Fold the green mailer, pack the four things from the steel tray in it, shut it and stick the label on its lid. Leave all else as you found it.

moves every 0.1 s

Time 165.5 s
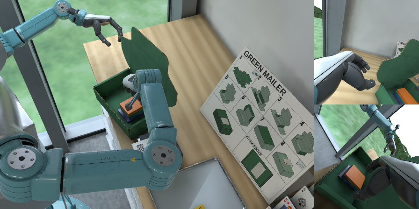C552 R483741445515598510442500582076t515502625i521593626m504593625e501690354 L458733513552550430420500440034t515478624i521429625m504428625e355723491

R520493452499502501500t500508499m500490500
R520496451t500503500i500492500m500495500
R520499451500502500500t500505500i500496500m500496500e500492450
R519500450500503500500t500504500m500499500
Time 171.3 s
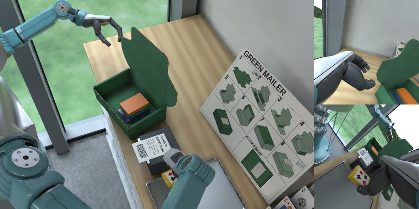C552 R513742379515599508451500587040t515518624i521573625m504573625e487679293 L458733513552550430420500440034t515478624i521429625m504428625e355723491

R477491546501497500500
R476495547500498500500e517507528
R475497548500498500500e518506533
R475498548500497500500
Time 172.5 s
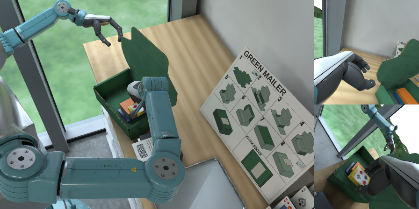C552 R485740441513599510442500582040t515518624i521573625m504573625e502688345 L458733513552550430420500440034t515478624i521429625m504428625e355723491

R481511545501498500500e492508546
R483517540501498499500
R487526527
R491532514
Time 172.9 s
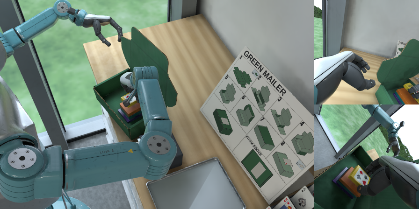C552 R479749456514599510441500580040t515518624i521573625m504573625e498692362 L458733513552550430420500440034t515478624i521429625m504428625e355723491

R497529504t502515498
R500522501
R500513500500500500500
hold
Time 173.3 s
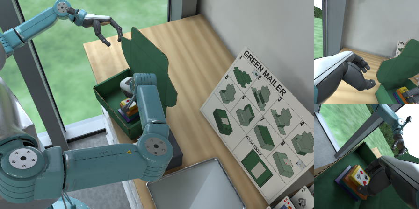C552 R478755457514598511441500580040t515517624i521572625m504573625e496697364 L458733513552550431420500440034t515478624i521429625m504428625e355723491

hold
hold
L507500492
L513500483
L517500479
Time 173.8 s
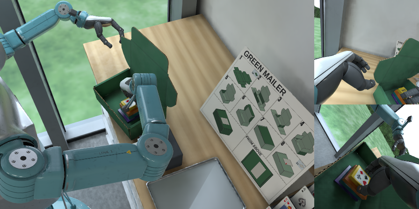C552 R478755457514598511441500580040t515517624i521572625m504573625e496697364 L461733509552550430420500440034t515478624i521429625m504428625e356724491

L514501479
L501500481
L487500481
L481500481
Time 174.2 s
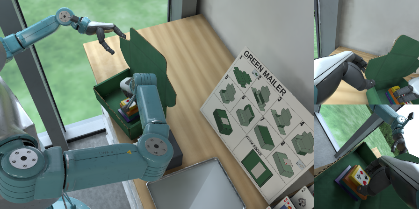C552 R478755457514598511441500580040t515517624i521572625m504573625e496697364 L461733501552550431420500440035t515478624i521428625m504428625e353726488

L482500479t501500500i500499500
L486500477500499500500t501495500i500502500m500501500
L490501475500497500500t501490498i499506499m500504499
L497501474499493500500t502481495i499513497m500508498
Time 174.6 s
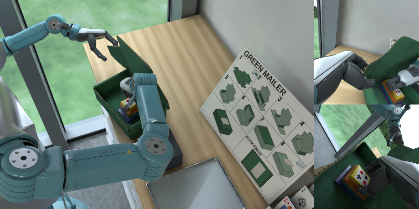C552 R478755457514598511441500580040t515517624i521572625m504573625e496697364 L455733492554550432422501438032t515474624i521427625m504428625e344728485

L504500473499490500500t502480494i499515497m500508498
L512500475500488500500t501491497i500509498m500503499
L519500477500487500500t499502501i501503500m500498501
R500505499t502517497i499493499m501497500 L523501480499485500500t499504501i501502500
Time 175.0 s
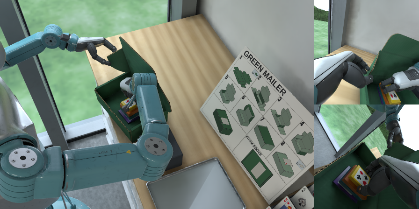C552 R478755457514598511441500580040t515517625i521571625m504572625e496697364 L458733484564550442432501426016t517464621i520431624m504434623e344735477

L525501484499483500500t499506502i501500500m500496501
L526501488500483500500
L527502491500483501500t499498500i500504500m500502500
L528502494500483501500t500496499i500504500e535509468
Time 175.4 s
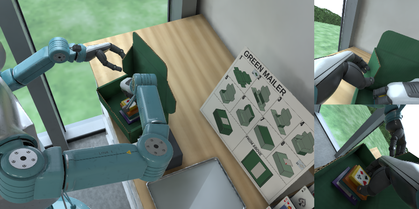C552 R478755457514598511441500581040t515517624i520572625m505573625e496697364 L468733479576550459452500412025t516470623i521432624m504430625e357744460

L529501497500484500500t500495499i500504500e533503478
R500500500500500500500 L499500501500501500500t500494499i500504500m500503500e499500501
L488501501t500494499i500504500m500503500e486500508
R500501501 Lt500494498i500504499m500503499e492499505
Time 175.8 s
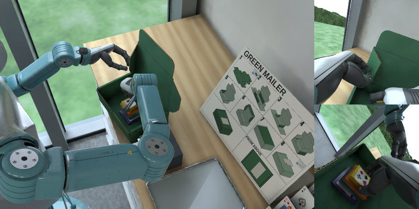C552 R478755457514598511441500580040t516518624i521572625m505573626e496697364 L471733479580550466461500408013t516464622i520437624m504435625e360745457

Lt500494498i500505498m500504499
Lt500494498i500505498m500504499
Lt500495499i500505499
Lt501496499m500502500
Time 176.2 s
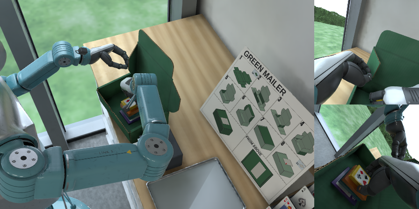C552 R478755457514598511441500580040t516518624i521573625m505573626e496697364 L472733479580550466460500408002t516457620i520442622m504439623e360744458

L508501501500496500500t501495499i500504500m500502500e509500497
L527501502500486501500t501495498i500504499m500503499e530499490
L536501502500481501500t501493498i500504499m500504499e540497488
L525499501500488500500t501492497i500505498m500504499e527497492
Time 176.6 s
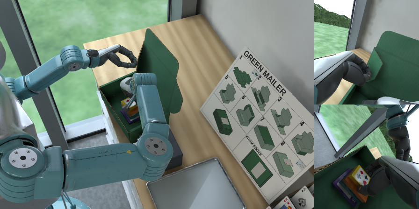C552 R479755457514598511441500581040t516518624i520573625m505573626e496697364 L480733480584550478475499403000t516455620i520445622m504442623e370744455

Lt501491497i500506498e509499497
Lt499511505i501493503m500496503
L496500498500502500500t499511505m500495503e493499507
L486501492500509500500t500505502i500497501m500498501e477499520
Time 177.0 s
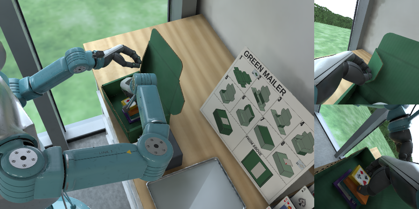C552 R478755457514598511441500581040t516518624i520573625m505573626e496697364 L482733480584550480477500403004t515460623i521442624m504441625e371743455

Rt501516497i500491498m500495498 L475502488500515500500t500498499m500501500e464498527
L467503487501517502500t500498499i500502500e458495529
L462504488502517504500t500504501m500500501
L458506490503517505500t500506502i500500501
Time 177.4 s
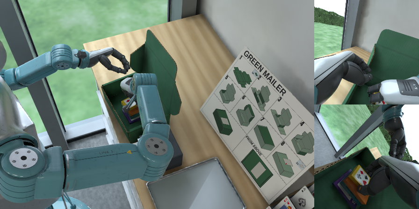C552 R478755457514598511441500581040t516518624i520573625m505573625e496697364 L468734474576553463456500410004t515460623i521441625m504442625e355741466

L462506493502514505500t500505501
L479504496501508504500
hold
L500500500
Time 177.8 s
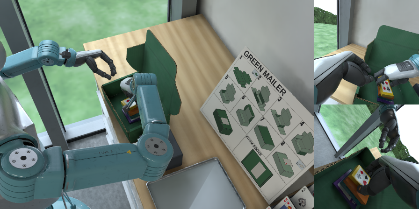C552 R478755457514598511441500581040t516518624i521573625m505573625e496697364 L458736471568558455445500416010t515465624i521440625m504441625e344737473

hold
L500500505500503499500t500503500i500498500m500497500
R500501500 L502499516499510498500
R500502500 L503497527497515498500t500504500i500496500m500496500
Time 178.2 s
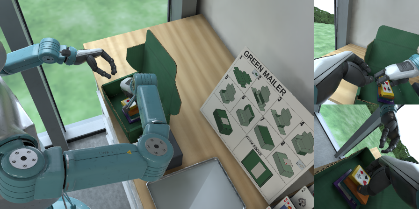C552 R478755457514598511441500580040t516518624i521573625m505573625e496697364 L458736472567557452442500418012t515467624i521440625m504440625e342734478

L503496532497517497500t500504500i500496500m500496500
R500503500 L504496531497518497500t500504500i500496500m500496500
R500504500 L507496530497516497500t500504500i500496500m500496500
L513496525497514498500t500504500i500497500m500497500
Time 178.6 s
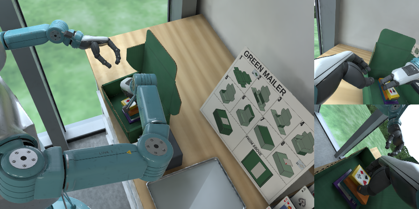C552 R478755457514598511441500581040t516518624i521573625m505573625e496697364 L459734484555552435424499435021t515471624i521435625m504435625e343719494

R500505500 L523497514498512499500i500497500m500497500
L526499501t500497500i500502500m500501500
L517500486501498500500t501492499i500505499m500503499
R500505499 L508501477501492500500t500496500i500504500m500504500
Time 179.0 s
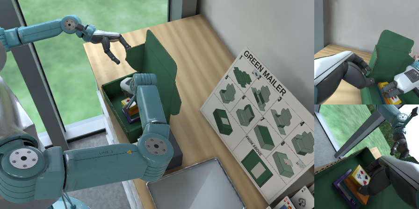C552 R478755457514598511441500581040t516518624i521572625m505573625e496697364 L468733487547550428417499445022t515471624i521435625m504434625e354719495

L507500476500488500500i500501500m500501500
L512501479500486500500t500492498i500506499m500503499
L516500482500485499500t502480493i500513495m501507497
L519499486500483499500t502480492i500514495
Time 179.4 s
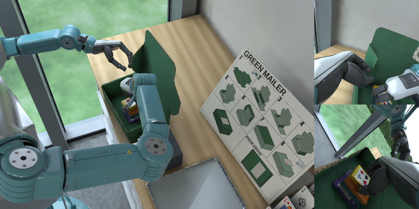C552 R478755457514598511441500581040t516518624i521573625m505573625e496697364 L473733478560550438429500430007t516462622i521442624m504438624e355726489

L521500489500482500500t503477490i499515494m500509497e523527468
L523500492500482500500i499511496
L525501494500483500500t503484492i499512495m500505498
L526501497500484500500t500511505i501495503m500497503
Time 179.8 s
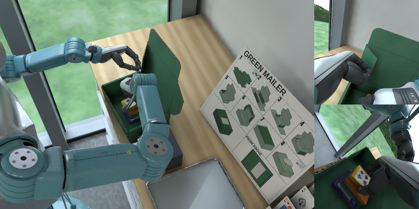C552 R478755457514598511441500581040t516518624i521573625m505573625e496697364 L483733475574550455448500414000t515453619i521446623m504446622e366736475

L527501500500485501500t500510505i500497503m500498504e532508471
L523501502500488501500e527502481
Rt500516497i501491499m499495499 L513500501500493500500t501497500i500502500m500500501e514500492
Lt500501501i500501500
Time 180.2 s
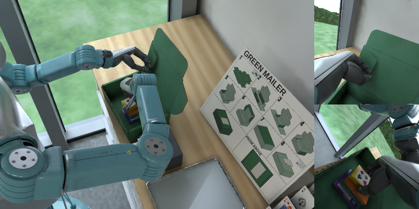C552 R478755457514598511441500581040t515518624i521573625m504573625e496697364 L491733475581550468463500407002t515461624i521444625m504445625e376738467

Lm500498501
L497501499500503500500t500506501i500497500m500495501
L485502495500510500500i500497500m500494501
L472503493500516501500i500497500m500493501
